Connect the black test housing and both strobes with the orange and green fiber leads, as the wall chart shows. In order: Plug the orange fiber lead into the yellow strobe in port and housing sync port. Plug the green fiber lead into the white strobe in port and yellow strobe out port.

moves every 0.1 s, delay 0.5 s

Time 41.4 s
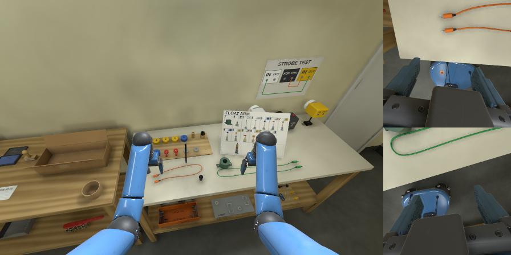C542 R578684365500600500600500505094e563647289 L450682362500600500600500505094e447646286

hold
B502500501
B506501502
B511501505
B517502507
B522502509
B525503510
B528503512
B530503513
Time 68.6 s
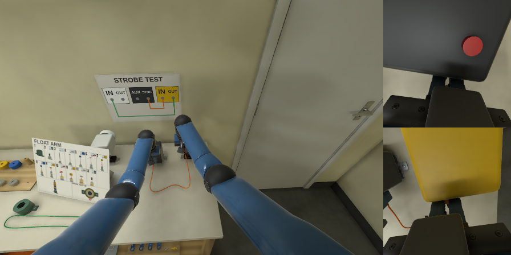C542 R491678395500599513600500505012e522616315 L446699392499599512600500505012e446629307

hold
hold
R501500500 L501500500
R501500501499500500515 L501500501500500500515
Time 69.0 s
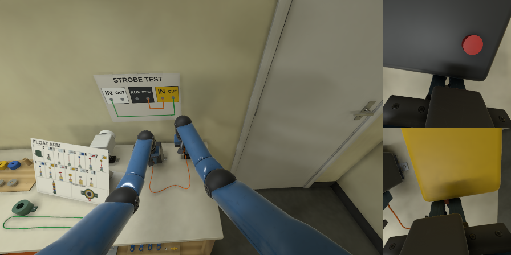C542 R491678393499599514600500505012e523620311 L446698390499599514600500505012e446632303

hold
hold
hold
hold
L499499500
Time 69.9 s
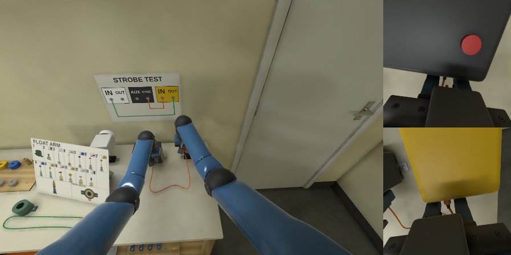C542 R491678394499599513600500505027e523619312 L446699391499599514600500505027e446632303

R502469484503501500500 L501469484503501500500
R504467474506505500500 L503465475505505500500
R507472466506510500500 L505467467506511500500
R513484462504520499500 L509475463504520500500
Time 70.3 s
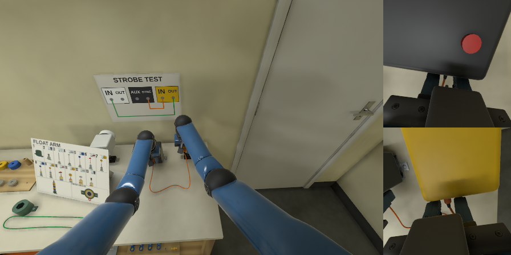C542 R491677393499599513600500505027e523619312 L446698391499599514600500505027e446632303

R517496461502529500500 L512484463500529500500
R519505461505535503500 L514489463498535500500
R521508462508538507500 L515491463498537501500
R521509461509538509500 L515492462501538502500
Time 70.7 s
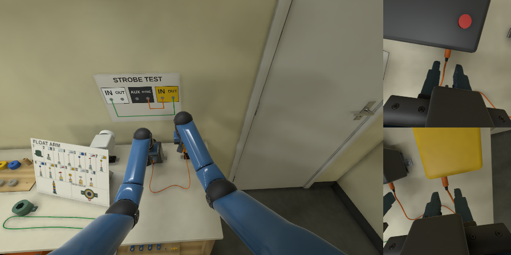C542 R492665386499598519600500502027e524628305 L446685384500598519600500502027e446640294

R520508460509538511500 L515491462506539502500
R520508460508537512500 L514491463510538504500
R520508461507536513500 L513491465513537505500
R518509462505535514500 L513491467513535506500
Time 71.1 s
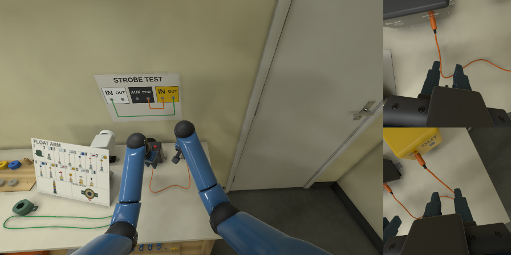C542 R498662370507596525593503463027e527641292 L451677368508598520593500462027e446649282

R517508466504531514500 L512492470512532507500
R513506475503523511500 L508494478509524506500
R508504484502515507500 L505497486505515504500
R503502492500507504500 L503499493502507501500
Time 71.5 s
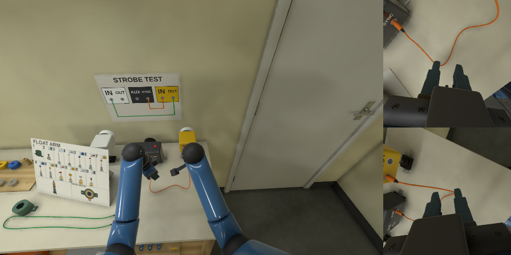C542 R506665355508594534561522424027e536653273 L457673353515597521562507422027e446655268

L501500499501502500500
hold
hold
B500501500
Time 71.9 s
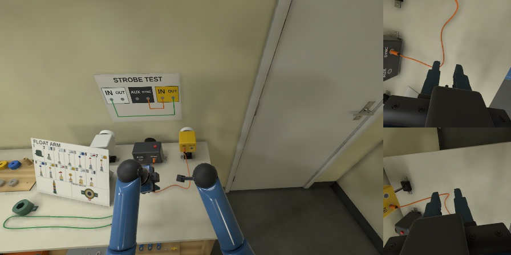C542 R514668338506592538509537408027e544658258 L462669339518593532512530405027e446659254

B499506500
B497515500
B495525500
B494534500
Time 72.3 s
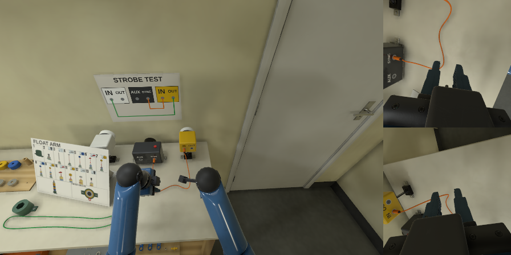C542 R515669336505592538502538407027e546659256 L463669337519593533505532405027e447659251

L495500498 B493542500
B492546500
B491547500
B491545500
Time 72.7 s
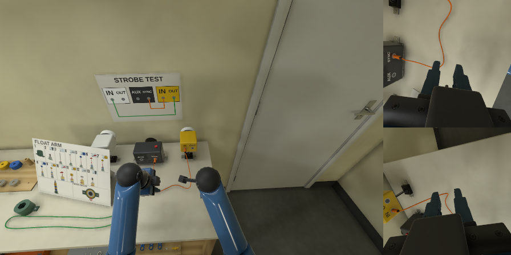C542 R515669336504593538502538407027e544659255 L462669337519593532505532405027e445659251

B492542500
B494536501
B495528500
B497518500
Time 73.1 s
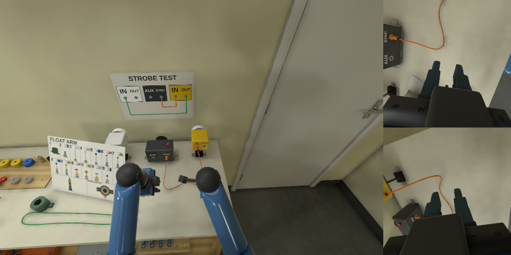C542 R515669336505592538502538407027e546659256 L463669337519593533506532405027e447659251

B499508500
hold
hold
hold
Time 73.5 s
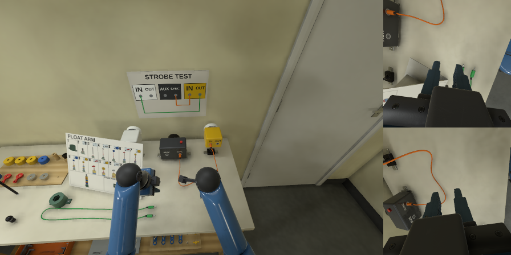C542 R516669336505592538502538407027e546659256 L463669337519593533506532405027e447659252

hold
hold
hold
hold
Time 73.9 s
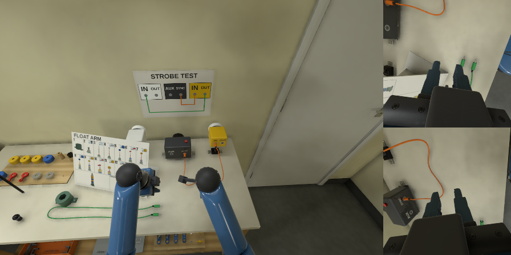C542 R516669336505592538502538407027e546659256 L463669337519593533506532405027e447659252

hold
R499500500500500500508 L498508499495500501507
R495499500 L494519497491500502500
R491498500501499501500 L491532496488500502500
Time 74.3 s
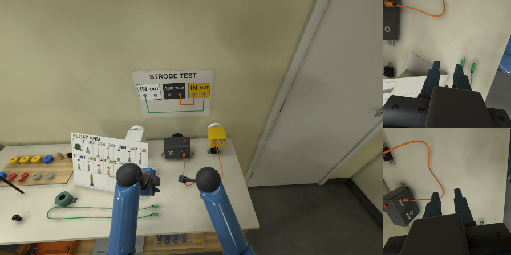C542 R515669336505592538502538407027e546659256 L463669337519593533506532405027e447659252

R489498499 L489542495485500502500
R491499499500500501500 L491544494484500503500
R494500500499501501500 L494540495485500503500
R497500500 L498529497491500501500
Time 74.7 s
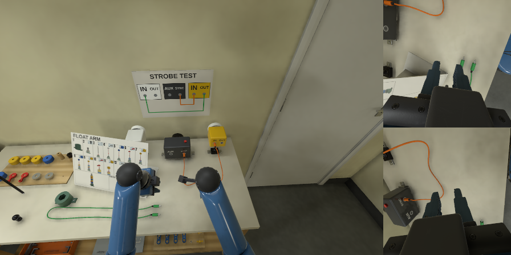C542 R515669336505592538502538407027e545659256 L462670337519594530505529405027e446659252

L499517499
L500507500
hold
hold
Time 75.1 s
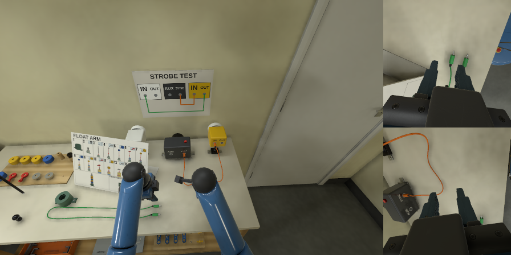C542 R511668336503592539502538408035e544659257 L459687334515598509505508400034e446658255

hold
L499503499500500501490
L497507498
L495513498500501500500
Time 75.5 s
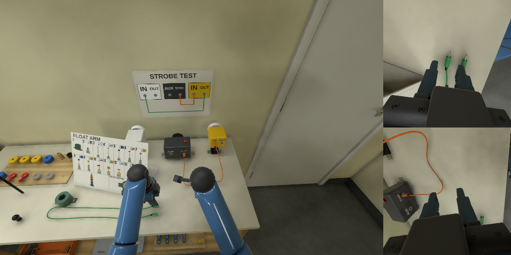C542 R510668336503593538501538407035e544658257 L458696334514599501505500400034e446658256

L494519497
L495523497
L497523499
L499519500
